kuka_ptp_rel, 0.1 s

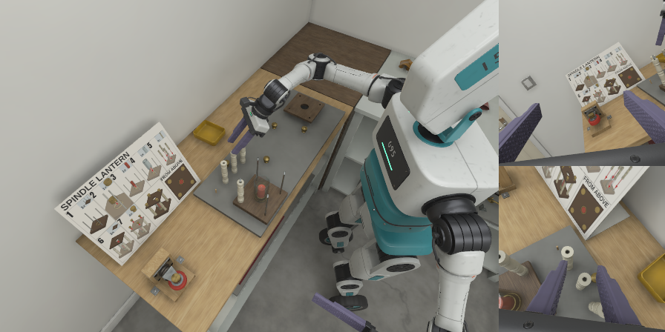R joints 79 44 -70 102 -116 78 40, 598 -168 200, 53 16 -83, 28 -96 0, 45. L joints -10 35 58 116 108 -75 114, 418 418 315, 83 -55 -7, -53 -75 -40, 128. Torso joints 396. Base. Camera 553 500 1012, -1 -58 -82, -100 0 2

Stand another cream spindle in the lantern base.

R: PTP_REL {A1 -0.46, A2 0.32, A3 -0.11, A4 0.08, A5 -0.28, A6 -0.47, A7 0.00}
